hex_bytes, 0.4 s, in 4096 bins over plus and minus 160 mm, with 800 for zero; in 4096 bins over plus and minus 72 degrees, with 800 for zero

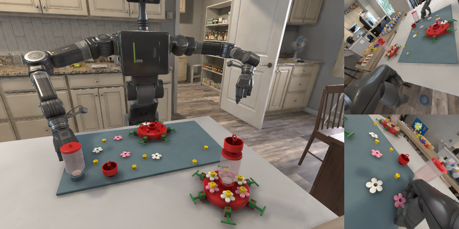R -368 456 581, 0 100 0, 68 -1 -73, 15, tips 17 25 107, 17 66 108, 6 44 74, -10 40 66, -21 39 60. L 349 297 898, -1 100 0, 46 1 89, 16, tips 15 -25 125, 15 -69 125, 6 -43 74, -10 -41 65, -22 -39 60. Base. Camera 462, 1 39 92, 100 -2 0

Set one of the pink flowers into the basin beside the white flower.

8B780271080A7F581CFFF7F98257F080E7CF7F38008007C58018017BC80B80D7C9800800800800800800D51800800800800800800800800800800800800800800800800800800
